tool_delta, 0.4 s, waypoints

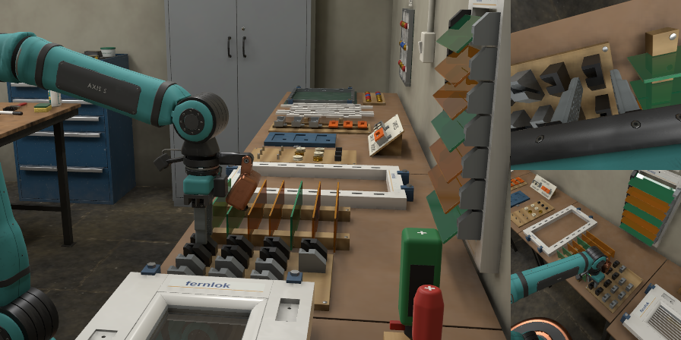R -101 429 1144, 0 100 0, 15 0 99, 38. Base. Camera 483, 0 26 97, 100 1 0

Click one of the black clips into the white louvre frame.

R500500518500500500500 B500500500
